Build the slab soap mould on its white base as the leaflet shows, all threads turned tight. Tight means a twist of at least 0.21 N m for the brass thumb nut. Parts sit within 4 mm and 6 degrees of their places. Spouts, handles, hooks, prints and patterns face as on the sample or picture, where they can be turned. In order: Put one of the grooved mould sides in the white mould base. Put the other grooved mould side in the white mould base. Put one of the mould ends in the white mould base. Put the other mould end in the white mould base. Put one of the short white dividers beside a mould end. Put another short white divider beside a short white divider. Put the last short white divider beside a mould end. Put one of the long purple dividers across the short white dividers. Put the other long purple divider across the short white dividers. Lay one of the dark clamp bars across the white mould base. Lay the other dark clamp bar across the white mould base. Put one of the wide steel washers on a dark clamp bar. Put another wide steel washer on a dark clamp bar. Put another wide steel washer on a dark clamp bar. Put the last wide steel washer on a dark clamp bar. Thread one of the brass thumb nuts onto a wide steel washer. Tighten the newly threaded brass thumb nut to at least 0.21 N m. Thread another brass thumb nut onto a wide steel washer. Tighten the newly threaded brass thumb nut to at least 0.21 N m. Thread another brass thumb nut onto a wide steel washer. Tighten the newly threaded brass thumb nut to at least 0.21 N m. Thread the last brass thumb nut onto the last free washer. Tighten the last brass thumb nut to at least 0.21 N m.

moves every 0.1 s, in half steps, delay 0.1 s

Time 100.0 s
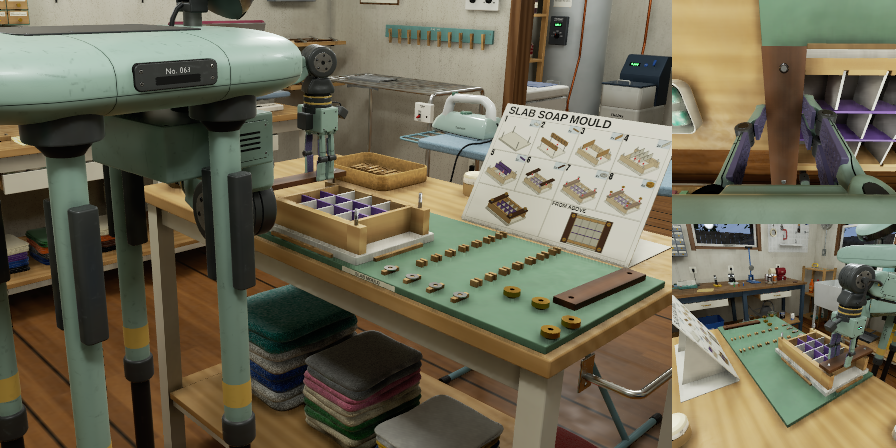C518 R490597655500600501566501425043e410559618

R500506500
R500506500
hold
hold
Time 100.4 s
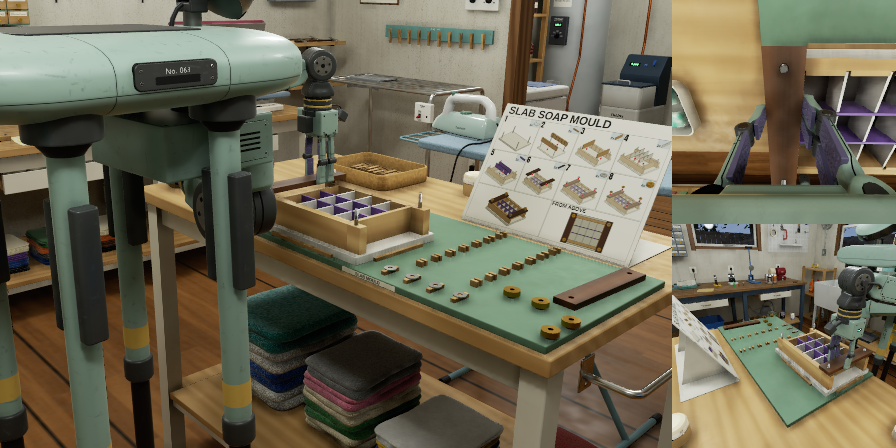C518 R490599655500600501566501425043e410560618

hold
R500504500
R500510500
R498512499
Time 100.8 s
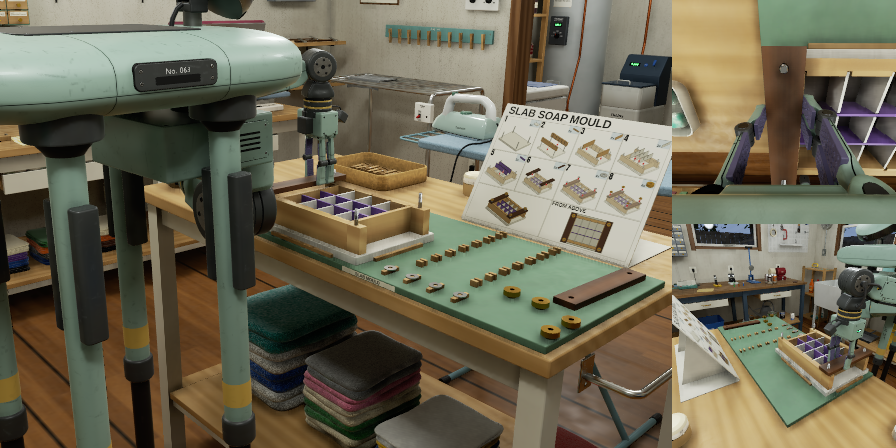C518 R490600655500600501566501425043e410560618

R498510499
R500506500
R500504500500500500515
hold
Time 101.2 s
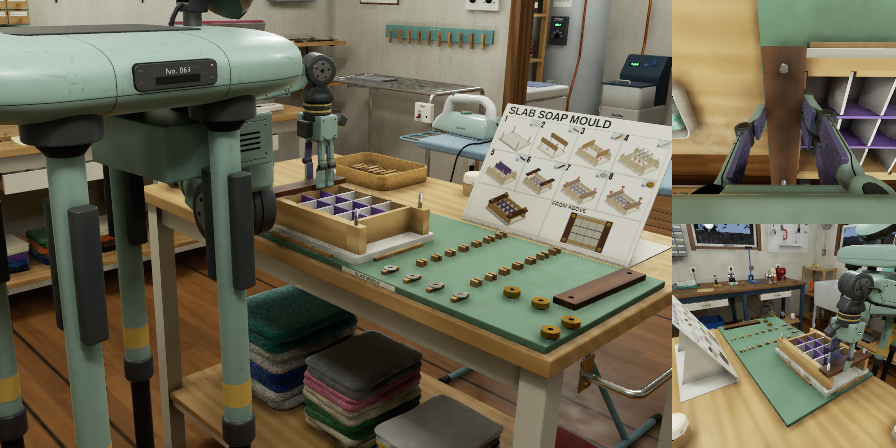C518 R489602655500600501566501425043e409561618

hold
hold
hold
hold
R503492499
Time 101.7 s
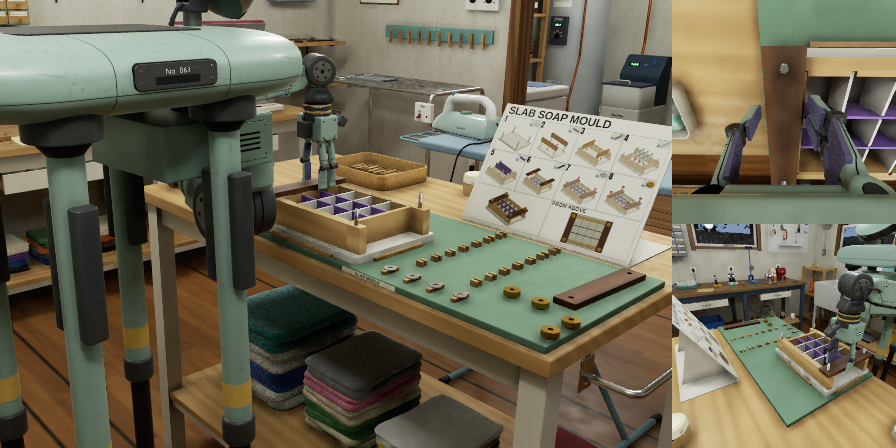C518 R489602654500600501566501425058e409562618

R505480496
R516458486
R530446474
R558450452
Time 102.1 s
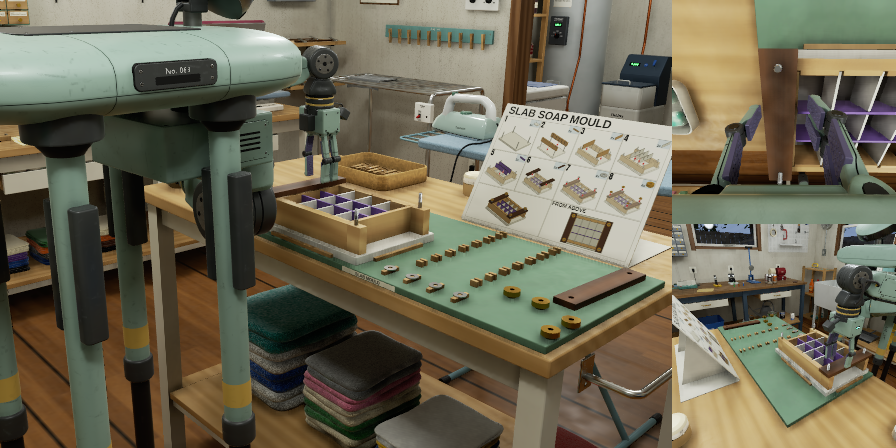C518 R492596653500600501566501425058e410559618

R582468433500502500503
R596484421500502500503
R602496415498502499503
R603500413
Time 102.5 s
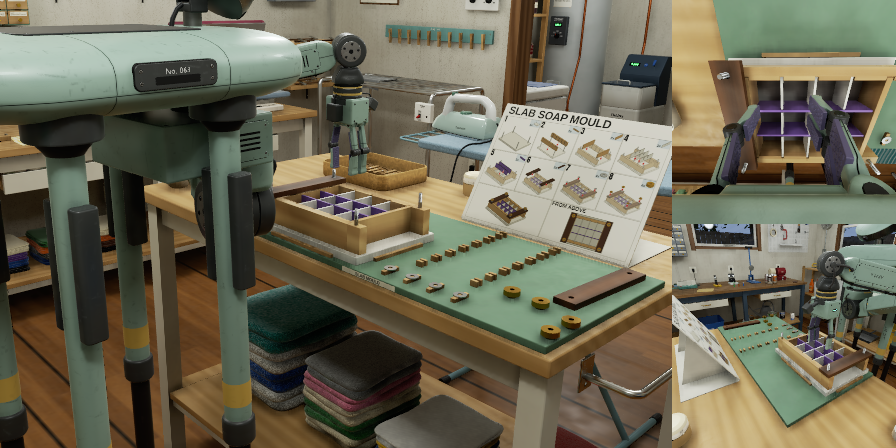C518 R506590641500600501566501425061e421552621

R604502412
R605500410e600496525
R607500411500502500500e609506525
R606500413e611500515
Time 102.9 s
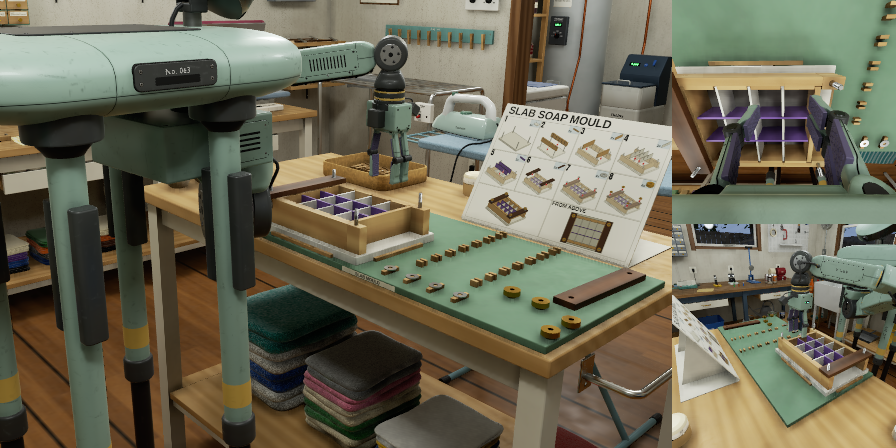C518 R527590623499600501565501424061e439547625

R605500414499502497500e615502508
R604500412499502497500e620512504
R607500411e623506492
R604500412
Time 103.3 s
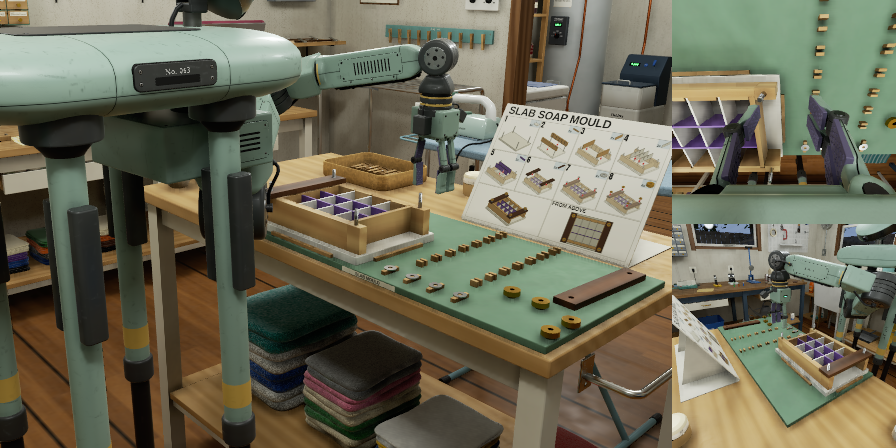C518 R551590603500600501564501423061e463549627

R604500412
R602500415499502497500
R605500414
R605502414
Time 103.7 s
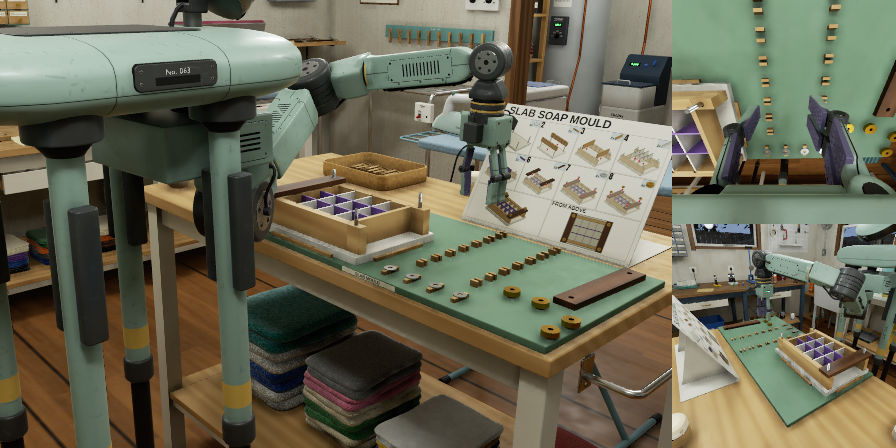C518 R572590585500600500564501423061e488546620

R605510414500502500500
R605528414
R606548413499502497500
R604568416
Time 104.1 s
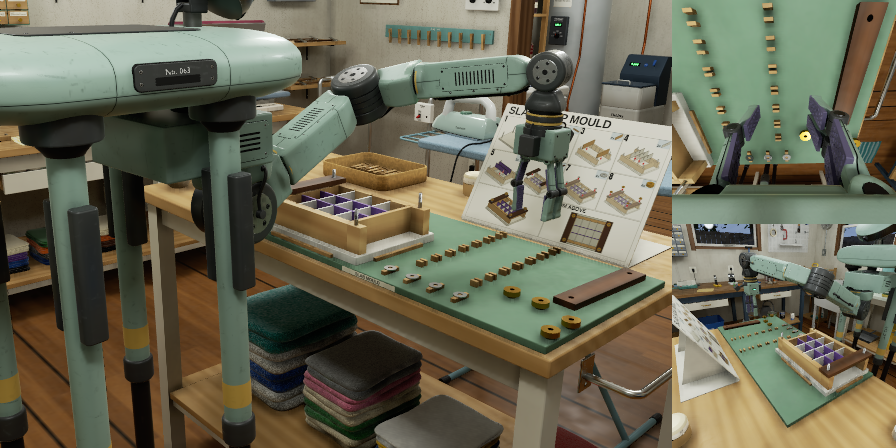C518 R594594567498600500563501422061e511548606

R603580418499502497500
R592580428
R575570440
R547546466
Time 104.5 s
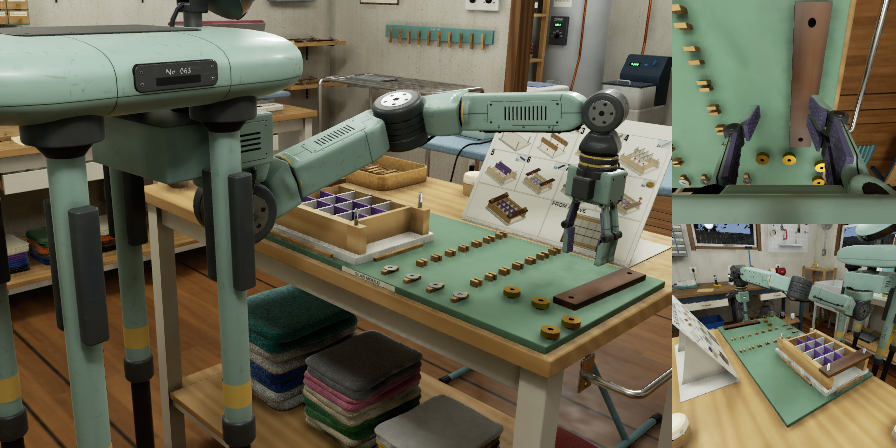C518 R613609550499600500562501422061e530557589

R526526485
R510508499
R503504502501502498500
hold
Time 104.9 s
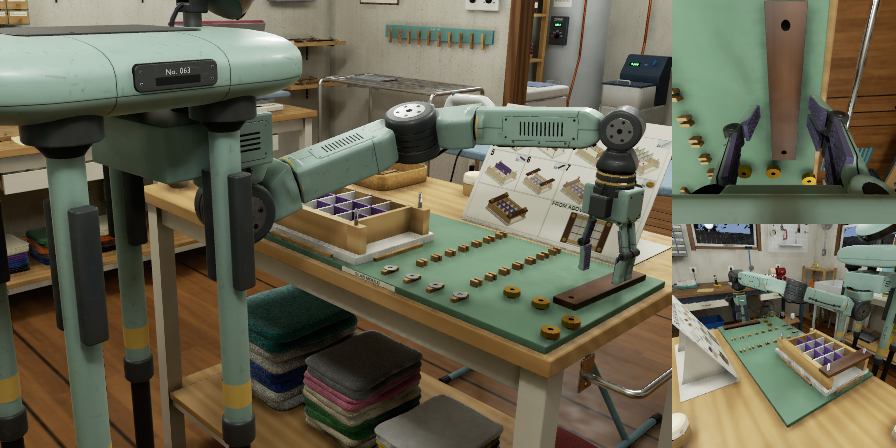C518 R618614547500600500562500422061e535562582

hold
hold
R502504501
R503510499
R503522499
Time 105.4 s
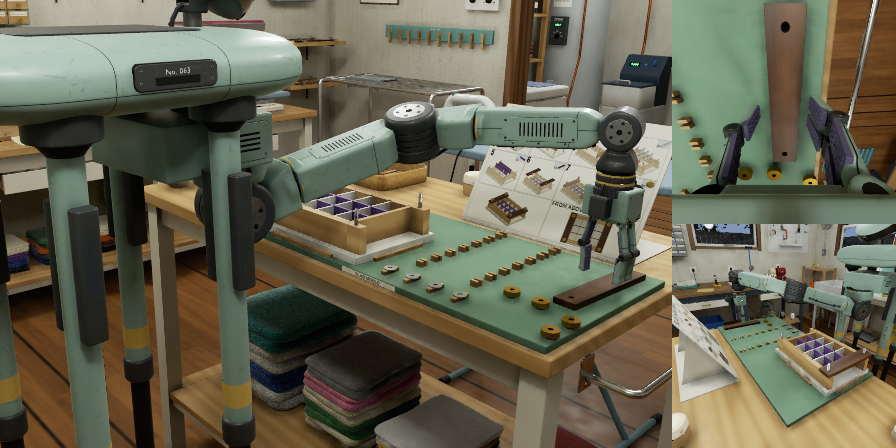C518 R618614547500600500562500421061e535562582

R502530501
R502528501
R500518500498502499472
hold
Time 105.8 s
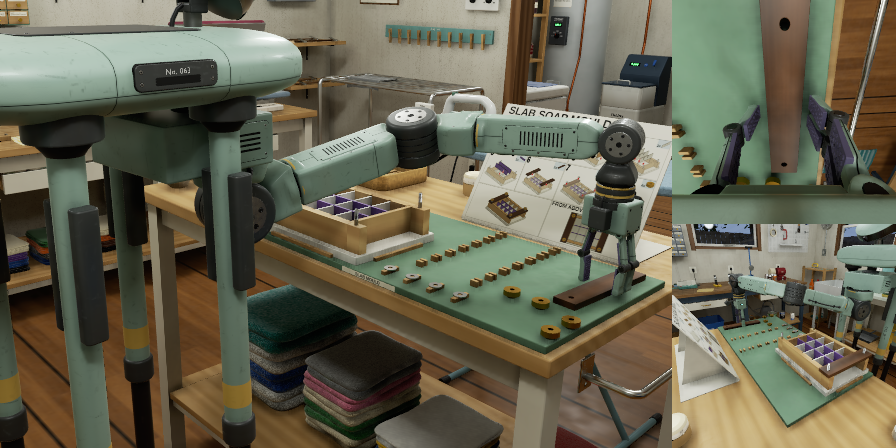C518 R618619547500600500562500421061e535564582

R500502500500500500500
hold
hold
hold
